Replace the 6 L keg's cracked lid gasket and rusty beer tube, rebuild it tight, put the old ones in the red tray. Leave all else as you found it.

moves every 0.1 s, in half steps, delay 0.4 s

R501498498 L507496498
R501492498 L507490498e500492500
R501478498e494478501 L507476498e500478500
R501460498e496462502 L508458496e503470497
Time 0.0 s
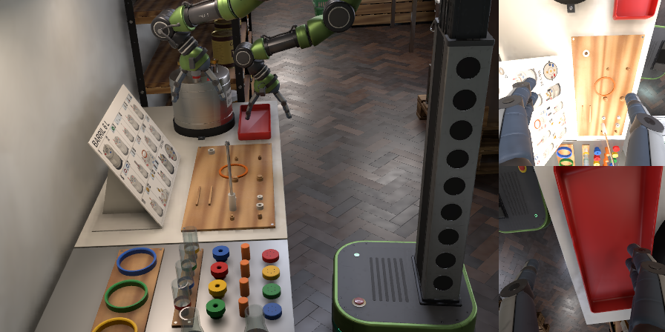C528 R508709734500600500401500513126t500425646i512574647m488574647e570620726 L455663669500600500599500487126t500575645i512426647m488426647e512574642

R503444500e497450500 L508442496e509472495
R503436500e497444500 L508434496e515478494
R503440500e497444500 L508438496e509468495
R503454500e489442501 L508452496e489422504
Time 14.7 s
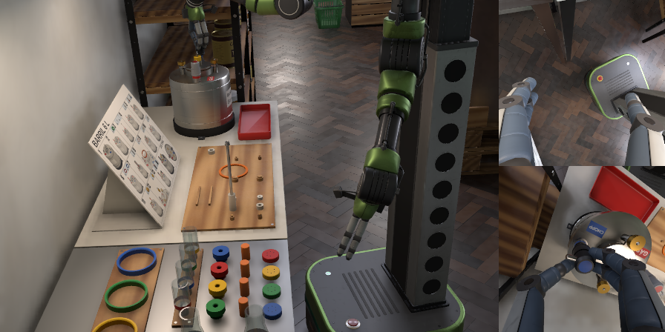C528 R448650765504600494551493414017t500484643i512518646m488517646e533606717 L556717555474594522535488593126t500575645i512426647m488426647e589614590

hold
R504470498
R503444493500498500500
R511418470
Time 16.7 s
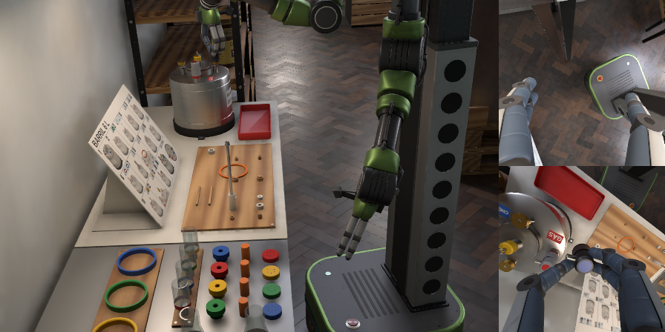C528 R466643707504600495558494419017t500483643i512518646m488517646e556614699 L556717555474594522535488593126t500575645i512426647m488426647e589614590

R477592399
R473594400499496502500
R473596403497496500500
R474600409497496500500
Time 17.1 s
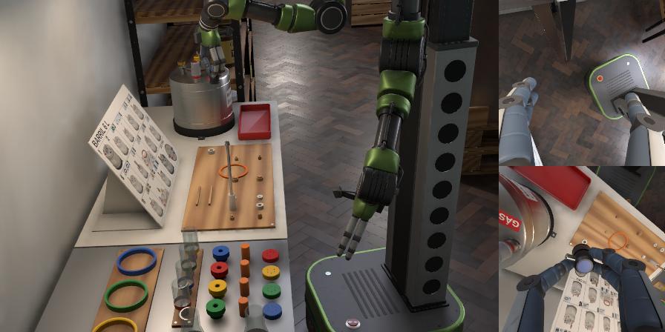C528 R465656688504600495560493420017t500483643i512518646m488517646e555613697 L556717555474594522535488593126t500575645i512426647m488426647e589614590

R476606416497496500500
R480616427499496502500
R482620439
R488618457
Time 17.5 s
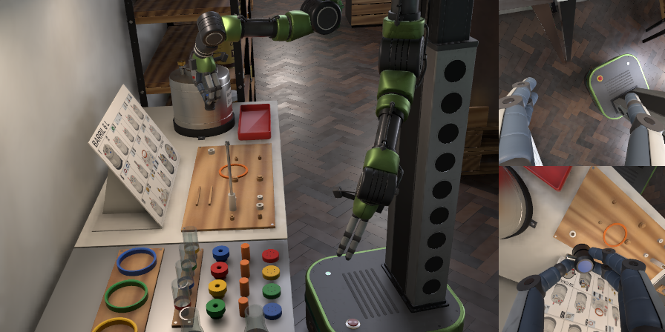C528 R461670674505600495561494421017t500483643i512518646m488517646e550612693 L556717555474594522535488593126t500575645i512426647m488426647e589614590

R493610474499498502500
R499594489
R501574496t500532482m500469483
R503550500
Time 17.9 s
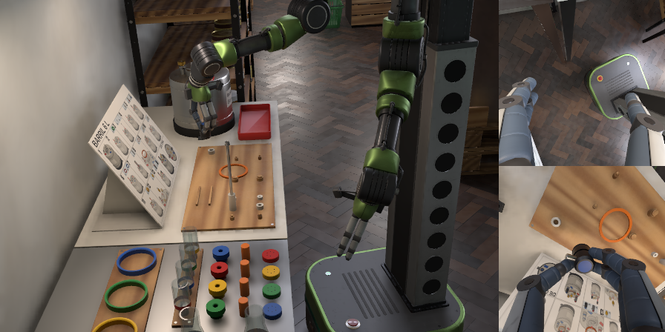C528 R456691660505600495563493423017t500483643i512518646m488517646e538608685 L556717555474594522535488593126t500575645i512426647m488426647e589614590

R503530500
R503514503
Rt500527487i500472487m500473486
Rt500522491i500476490m500477489
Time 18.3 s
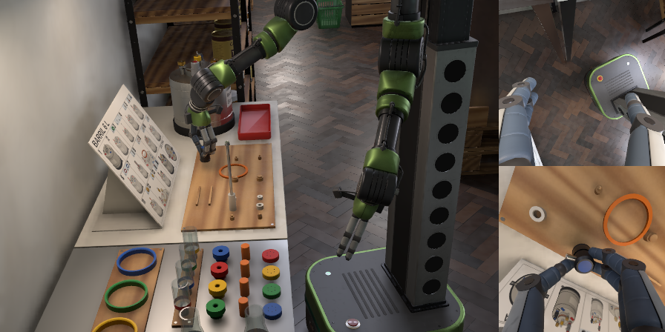C528 R456706657504600495564493423017t500483643i512518646m488517646e529604680 L556717555474594522535488593126t500575645i512426647m488426647e589614590

hold
hold
hold
hold
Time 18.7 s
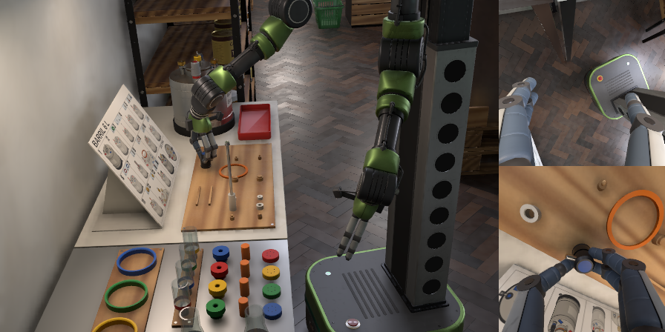C528 R456709657504600495564493423017t500483643i512518646m488517646e528603679 L556717555474594522535488593126t500575645i512426647m488426647e589614590

hold
R500498503
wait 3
Rt500518493i500483493m500483493
R502496501t500506498i500494498m500494498
Rt500499500i500501500m500501500
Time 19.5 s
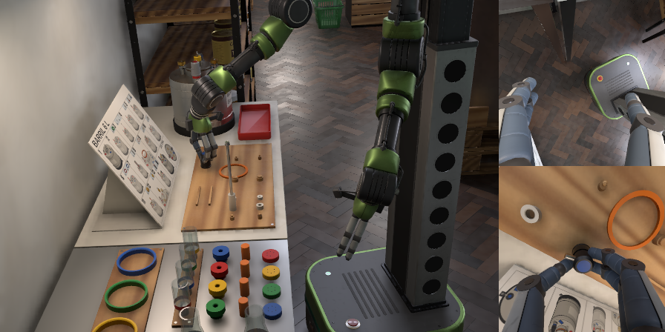C528 R455709657504600495564493423017t500482644i512517646m488516646e528603679 L556717555474594522535488593126t500575645i512426647m488426647e589614590

Rt500498500i500502500m500502500
Rt500497500i500503500m500504500
Rt500496500i500504500m500504500
Rt500487500i500513500m500515500
Rt500485500i500515500m500516500
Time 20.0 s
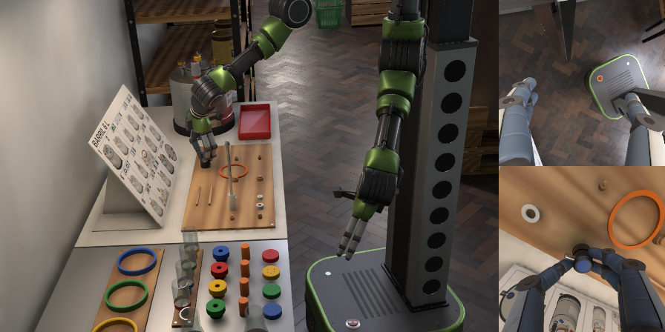C528 R455709657504600495564493423020t500480645i512519646m488517646e528603679 L556717555474594522535488593126t500575645i512426647m488426647e589614590

hold
Rt500494500
Rt500501500i500499500m500498500
R503476503500502500500t500506500i500495500m500495500
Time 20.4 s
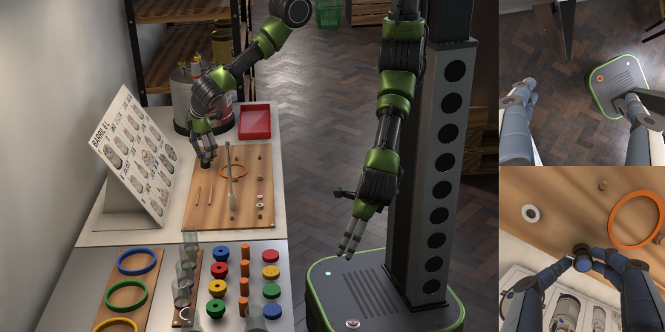C528 R455709657504600495564493423037t500472645i512526646m488526646e528603679 L556717555474594522535488593126t500575645i512426647m488426647e589614590

R503444505500504500500t500500501i500500501m500499500
R506410515500508500500t500506500i500496500m500496500
R510386529500512500500t500521494i500484496m500484496
R519378546500518500500t500503500i500498500m500498500
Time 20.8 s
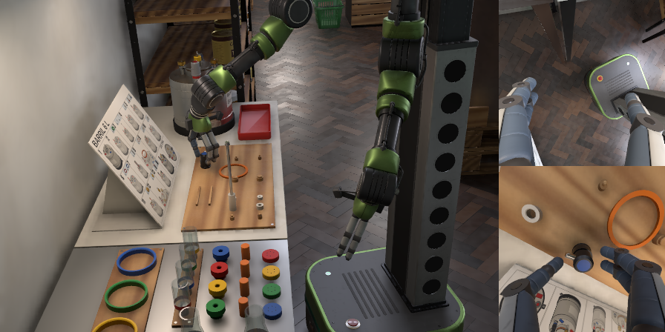C528 R455709657504600495564493423054t500464645i512535646m488535646e528603679 L556717555474594522535488593126t500575645i512426647m488426647e589614590

R524378563500520500500t500496501m500502501
R527384578500522500500
R529390588498524499500
R531396595500526497500
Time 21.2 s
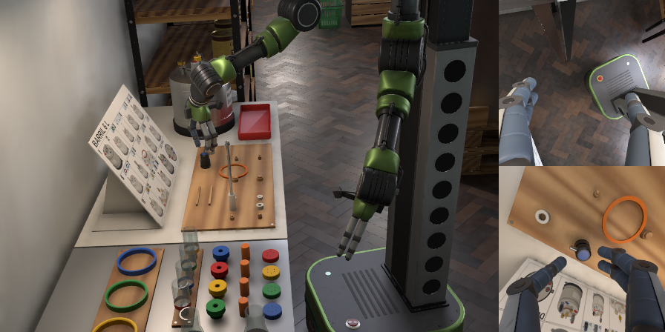C528 R456695660504600495560494420030t500478643i512525645m488524645e539609686 L556717555474594522535488593126t500575645i512426647m488426647e589614590

R533400599501526498500
R532402601501526498500
R530404602501526498500
R528408605500526500500
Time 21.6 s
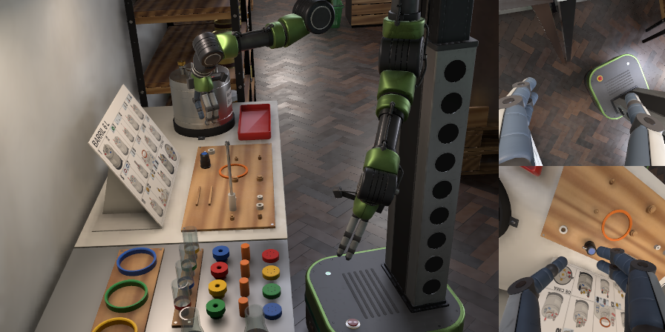C528 R460676672503600493550493413044t500469645i512530647m488530647e548612693 L556717555474594522535488593126t500575645i512426647m488426647e589614590

R525410608500528500500
R523418614501530498500
R518422618501534498500
R510432621501536498500
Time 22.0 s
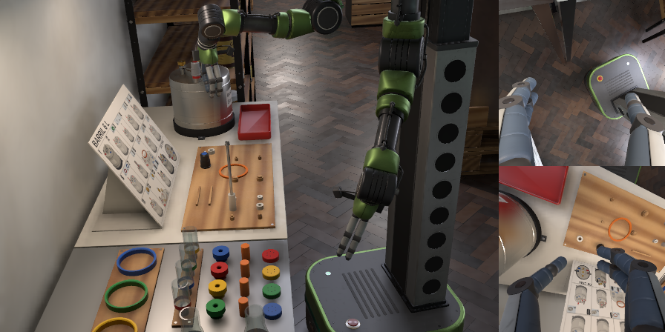C528 R465660688502600493536493407044t500469645i512530647m488530647e554613697 L556717555474594522535488593126t500575645i512426647m488426647e589614590

R503440626501538498500
R494454631501540498500
R486468635503544500500
R482484630502546501500
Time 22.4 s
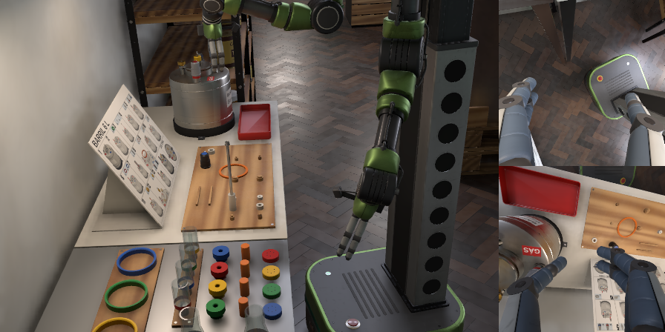C528 R468648704501600493522493403044t500469645i512530647m488530647e554613699 L556717555474594522535488593126t500575645i512426647m488426647e589614590

R482498617502548501500
R484516595500548500500
R489532571501548498500
R495550545501548498500
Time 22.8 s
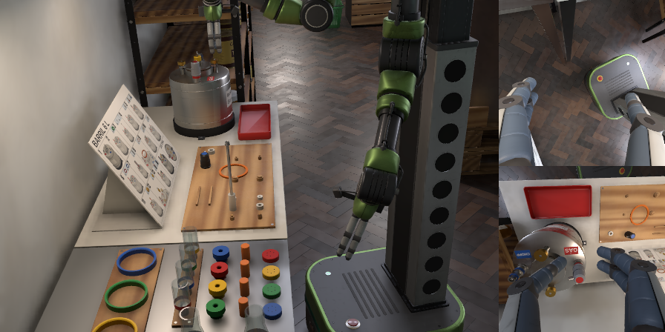C528 R466640727500600493497493400044t500469645i512530647m488530647e545612704 L556717555474594522535488593126t500575645i512426647m488426647e589614590

R498562524503548500500
R500566510502544501500
R502562501502540501500
R503548500500530500500
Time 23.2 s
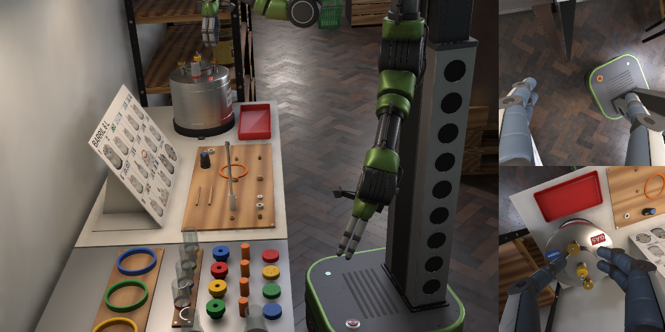C528 R464643743498600493470492405044t500469645i512530647m488530647e539609709 L556717555474594522535488593126t500575645i512426647m488426647e589614590

R503534500500522500500
R503520500
R503510500500506500500
hold
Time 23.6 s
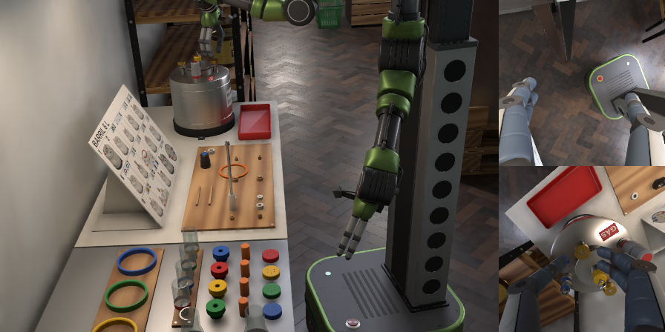C528 R463653745496600494448493415044t500469645i512530647m488530647e538609709 L556717555474594522535488593126t500575645i512426647m488426647e589614590

hold
hold
hold
hold
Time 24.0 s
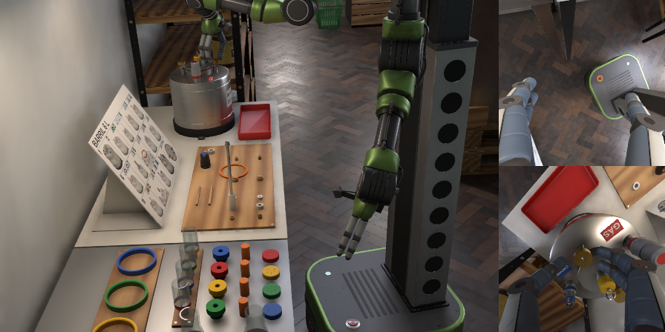C528 R463657745496600494442493419044t500469645i512530647m488530647e538609709 L556717555474594522535488593126t500575645i512426647m488426647e589614590

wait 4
R503500497t500505500i500495500m500495500
R503502497
Rt500505500i500495500m500495500
Rt500505500i500495500m500495500
R503500500t500505500i500495500m500495500
Rt500505500i500495500m500495500
Rt500505500i500495500m500495500
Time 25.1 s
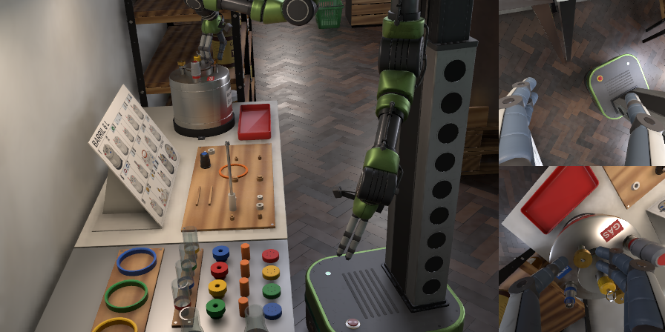C528 R463657744496600494442493419037t500473645i512527647m488526647e538609709 L556717555474594522535488593126t500575645i512426647m488426647e589614590

Rt500505500i500495500m500495500
Rt500505500i500495500m500495500
Rt500499500i500495500m500495500
Rt500510496i500492497m500492497
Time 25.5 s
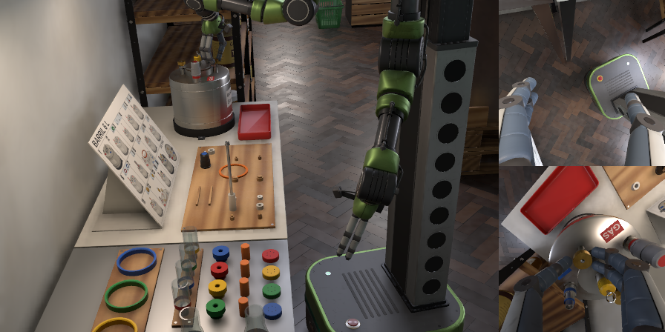C528 R463657744496600494442493419026t500478645i512521647m488521647e538609709 L556717555474594522535488593126t500575645i512426647m488426647e589614590

Rt500525488i500481492m500481492
Rt500537477i500471485m500472485
R503498500t500538476i500470485m500471485
Ri500470485m500470485
Rt500536478
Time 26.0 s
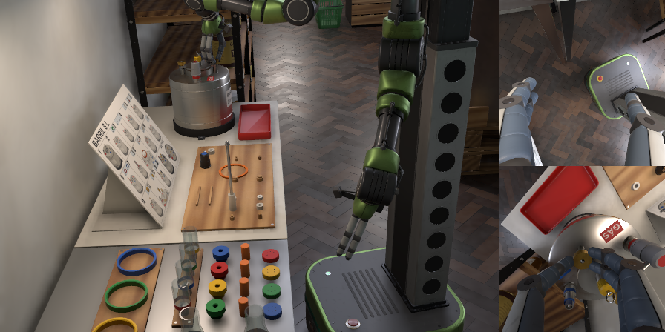C528 R463657744496600494442493419018t500481645i512517646m488516646e538609709 L556717555474594522535488593126t500575645i512426647m488426647e589614590

Rm500470484
hold
R501496498500494500500
R501496498500466500500
R501496498500438500500
R500496500502418501500
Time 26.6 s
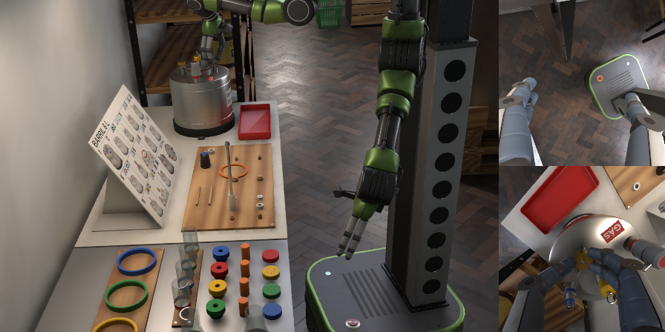C528 R463658744496600494442493419016t500483644i512516646m488516646e538609709 L556717556474594522535488593126t500575645i512426647m488426647e589614590

R501496498502408501500
R503496497502404501500
R503496497502402501500
R503496497500402500500
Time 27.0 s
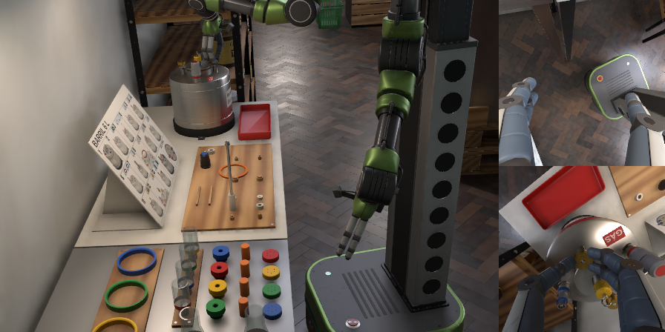C528 R463658745498600493465493407014t500484644i512516646m488514646e541610708 L556717556474594522535488593126t500575645i512426647m488426647e589614590

R503496497500402500500
R503496497502404501500
R504496498500404503500
R504496498500404503500
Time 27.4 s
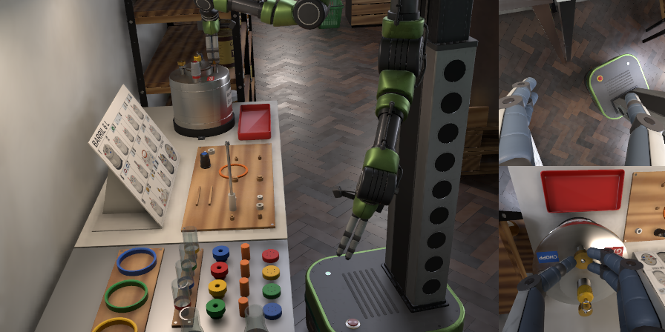C528 R463658745501600493517493402014t500483644i512516646m488514646e547612707 L556717556474594522535488593126t500575645i512426647m488426647e589614590

R504496498500412503500
R504496498502438501500
hold
hold
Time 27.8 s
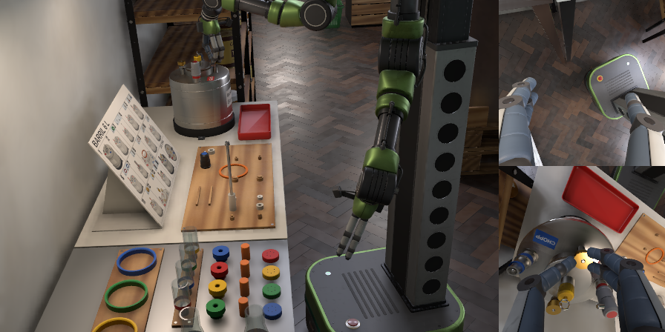C528 R463658744505600494565493424014t500483644i512516646m488514646e552613706 L556717556474594522535488593126t500575645i512426647m488426647e589614590

hold
Rt500535479i500470484m500472485
Rt500532482i500473486m500474487
Rt500516493i500487495m500488495
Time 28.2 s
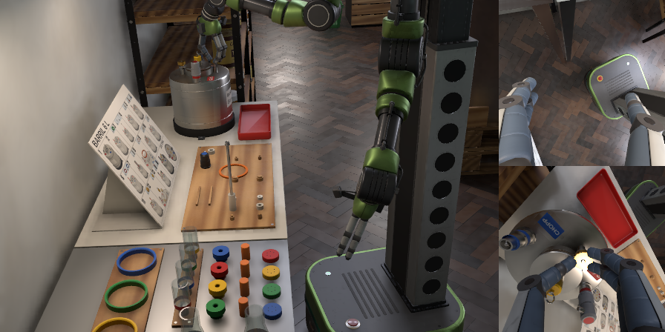C528 R463658744506600497583493444014t500484644i512516646m488514646e554613706 L556717555474594522535488593126t500575645i512426647m488426647e589614590

Rt500499500i500500501m500501500
Rt500498500i500502500m500502500
R504498501t500498500i500503500m500503500
Rt500498500i500504500m500503500
Rt500492500i500510500m500511500
Rt500489501m500511500
Rt500492501m500508500
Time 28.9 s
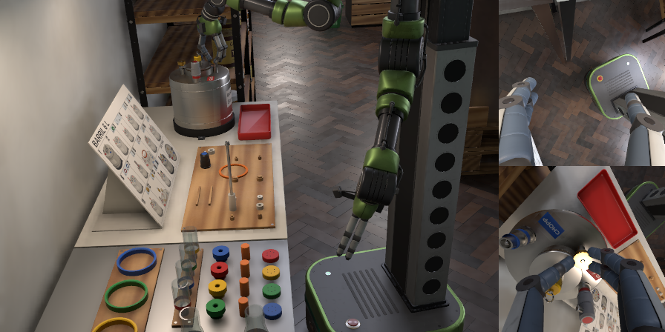C528 R463657744506600496583493444020t500480644i512517647m488517646e554613706 L556717555474594522535488593126t500575645i512426647m488426647e589614590

Rt500498501
hold
Rt500501500
hold
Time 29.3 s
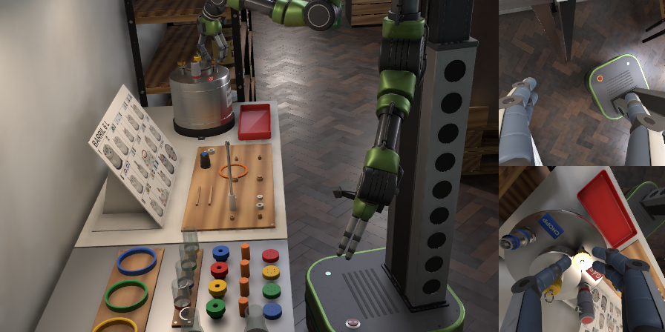C528 R463657744506600496583493444037t500472645i512526647m488526646e554613706 L556717555474594522535488593126t500575645i512426647m488426647e589614590

hold
R503496500
R503496500500506500500
R503496500500536500500
R503498500498570499500
R502498501500598500500
R502498501500610500500
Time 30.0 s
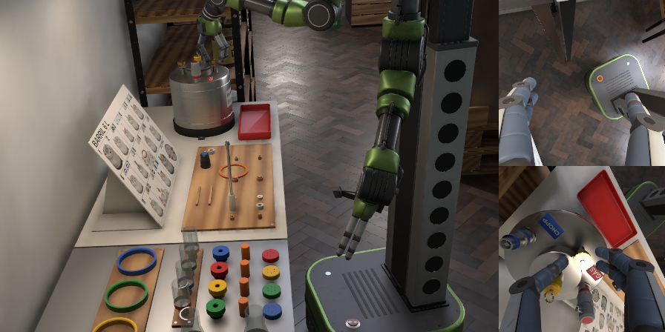C528 R463657744506600496582493444039t500471645i512528647m488528646e554613706 L556717555474594522535488593126t500575645i512426647m488426647e589614590

R502498501502614501500
R502498501500614500500
R502498501500614500500
R503498503500614500500
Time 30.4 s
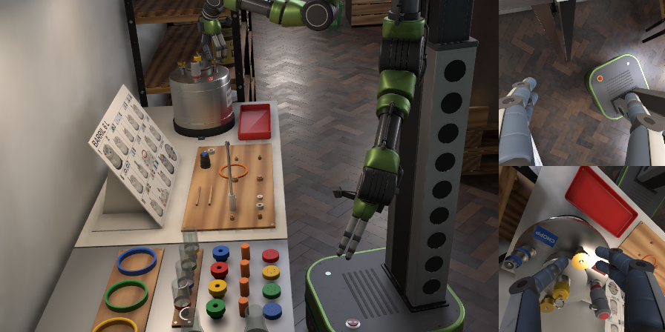C528 R463657744504600494550492413039t500471645i512528647m488528646e551613706 L556717555474594522535488593126t500575645i512426647m488426647e589614590

R503498500501614498500
R503498500501608498500
R503498500501578498500
hold
